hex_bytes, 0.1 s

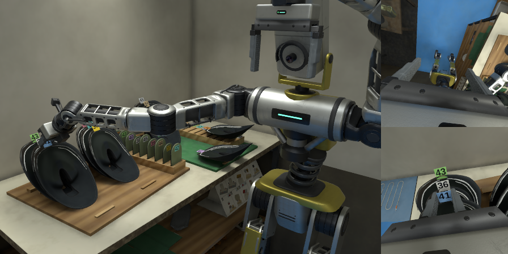R -507 422 1105, -66 63 42, 54 0 84, 31. L 184 97 672, 0 100 0, -78 0 63, 110. Base. Camera 628, 0 31 95, 100 -1 0

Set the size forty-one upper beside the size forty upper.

832802791800800800FFF800800800800800800000800800800
